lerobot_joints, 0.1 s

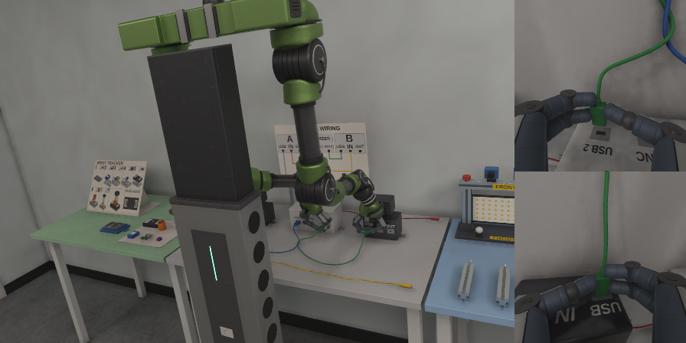R joints 1 -4 84 -29 -67 -89, 464 -245 784, 14 22 -97, -19 96 20, 8, tips 0 -11 126, 12 12 129, -12 16 132. L joints -42 12 64 -28 -88 -50, 441 -54 783, 10 -20 -97, 16 97 -18, 8, tips 0 12 126, 12 -12 130, -12 -16 131. Torso joints 747. Base. Camera -1035 -763 1576, 80 53 -29, 51 -85 -15
{"right_j1.pos": 0.9, "right_j2.pos": -4.5, "right_j3.pos": 84.2, "right_j4.pos": -28.7, "right_j5.pos": -67.4, "right_j6.pos": -89.0, "right_grip.pos": 6, "right_thumb_x.pos": 0.0, "right_thumb_y.pos": -10.9, "right_thumb_z.pos": 126.3, "right_index_x.pos": 11.5, "right_index_y.pos": 12.2, "right_index_z.pos": 129.0, "right_middle_x.pos": -11.5, "right_middle_y.pos": 15.9, "right_middle_z.pos": 131.7, "left_j1.pos": -42.5, "left_j2.pos": 12.1, "left_j3.pos": 64.3, "left_j4.pos": -28.1, "left_j5.pos": -88.3, "left_j6.pos": -49.8, "left_grip.pos": 7, "left_thumb_x.pos": 0.0, "left_thumb_y.pos": 11.6, "left_thumb_z.pos": 126.1, "left_index_x.pos": 11.5, "left_index_y.pos": -12.2, "left_index_z.pos": 129.7, "left_middle_x.pos": -11.5, "left_middle_y.pos": -15.6, "left_middle_z.pos": 131.2, "t1.pos": 747.3, "forward.pos": 0.0, "left.pos": 0.0, "turn_left.pos": 0.0}

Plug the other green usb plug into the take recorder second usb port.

{"right_j1.pos": 1.0, "right_j2.pos": -4.6, "right_j3.pos": 84.3, "right_j4.pos": -28.7, "right_j5.pos": -67.4, "right_j6.pos": -89.1, "right_grip.pos": 0, "right_thumb_x.pos": 0.0, "right_thumb_y.pos": 7.0, "right_thumb_z.pos": 113.3, "right_index_x.pos": 11.5, "right_index_y.pos": -2.5, "right_index_z.pos": 121.0, "right_middle_x.pos": -11.5, "right_middle_y.pos": -5.0, "right_middle_z.pos": 119.6, "left_j1.pos": -40.8, "left_j2.pos": 12.2, "left_j3.pos": 64.5, "left_j4.pos": -26.4, "left_j5.pos": -86.4, "left_j6.pos": -51.2, "left_grip.pos": 0, "left_thumb_x.pos": 0.0, "left_thumb_y.pos": -0.5, "left_thumb_z.pos": 118.7, "left_index_x.pos": 11.5, "left_index_y.pos": -1.2, "left_index_z.pos": 124.2, "left_middle_x.pos": -11.5, "left_middle_y.pos": -1.5, "left_middle_z.pos": 123.9, "t1.pos": 747.3, "forward.pos": 0.1, "left.pos": 0.0, "turn_left.pos": 0.0}
